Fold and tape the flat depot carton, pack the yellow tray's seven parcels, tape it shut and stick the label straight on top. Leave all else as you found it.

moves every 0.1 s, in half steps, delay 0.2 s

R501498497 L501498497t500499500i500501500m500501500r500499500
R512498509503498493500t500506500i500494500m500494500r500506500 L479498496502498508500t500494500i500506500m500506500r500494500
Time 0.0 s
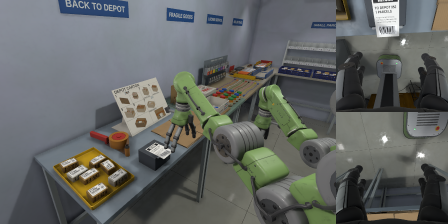C524 R617629451500600500434500425126t518426647i518574647m482574647r482426647e634594381 L517611422500600500566500575126t518574647i518426647m482426647r482574647e546566353

R532500525510492482500t500512500i500489500m500489500r500511500 L449496496505494520500t500488500i500512500m500512500r500488500
R543498537515488475500t500511500i500489500m500489500r500511500 L426494498506492529500t500489500i500511500m500511500r500488500
R547494542516488472500t500509499i500490499m500490499r500510499 L420488499507492531500t500491500i500511500m500511500r500489500
R554486558520486464500t500506500i500489500m500489500r500511500 L406478499509490539500t500494500i500511500m500511500r500489500
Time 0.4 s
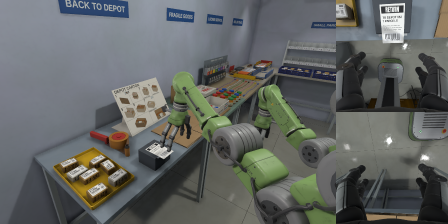C524 R622629455508600505437509423114t518435647i518565647m482565647r482435647e633594382 L509610422491600502564504577114t518565647i518435647m482435647r482565647e546567352

R564476578529480455500t500505500i500489500m500489500r500511500 L387468499515488547500t500495500i500511500m500511500r500489500
R565460592533476450500t500505500i500488500m500488500r500512500 L375454499519488554500t500495500i500511500m500511500r500489500
R555446598534474449500t500507500i500489500m500489500r500511500 L371442499521488558500t500493500i500511500m500511500r500489500
R542434601537472449500t500508500i500489500m500489500r500511500 L373430500524490558500t500492500i500511500m500511500r500489500
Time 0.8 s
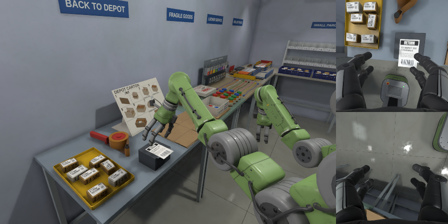C524 R635625470534591523454537419093t518444647i518552647m482552647r482448647e632598386 L486605422462592508555515582092t518556647i518448647m482448647r482551647e543571352

R527426603540470450500t500508500i500488500m500488500r500512500 L383420503526492559500t500492500i500511500m500511500r500488500
R510416601539468453500t500509500i500488500m500488500r500512500 L394410503526494559500t500491500i500512500m500512500r500488500
R495410596539468453500t500509500i500488500m500488500r500512500 L406402503528498558500t500491500i500512500m500512500r500488500
R479404592540466455500t500509500i500488500m500488500r500512500 L419394505530502557500t500491500i500505500m500505500r500495500
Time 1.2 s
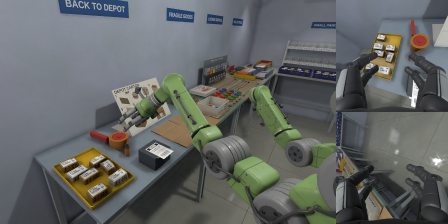C524 R643611493555565552489567427069t518453647i518538647m482538647r482462647e629602393 L459590424428567518541520589070t518547647i518461647m482461647r482538647e540576350

R461400589539462456500t500511500i500488500m500488500r500512500 L432392504529506555500t500490500i500505500m500505500r500495500
R444398581540460457500t500512500i500487500m500487500r500513500 L448390506528510553500t500492500i500501500m500501500r500499500
R429400571538460458500t500512500i500489500m500489500r500511500 L460390508528514551500t500492498i500516496m500516496r500484496
R414404562536458459500t500512500i500494500m500494500r500506500 L477390509526518550500t500497500i500502500m500502500r500499500
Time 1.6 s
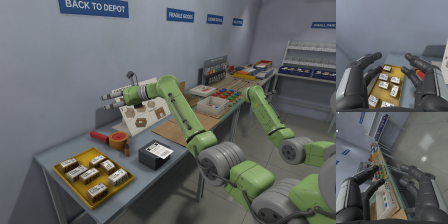C524 R638589514554529579530581449042t518466647i518524647m482524647r482476647e627604398 L442566426409529529535517592049t518535647i518470647m482470647r482530647e537580349

R399408554535456462500t500513500i500496500m500496500r500504500 L492394510525522548500t500495499i500505499m500505499r500495499
R387412541535452462500t500504499i500493498m500493498r500507498 L507402512524526547500t500498500i500494501m500494501r500506501
R378418530533452461500t500512495i500479491m500479491r500521491 L519408512520530544500
R368430517533450461500t500504500i500501500m500501500r500500499 L530418515514532543500t500500501
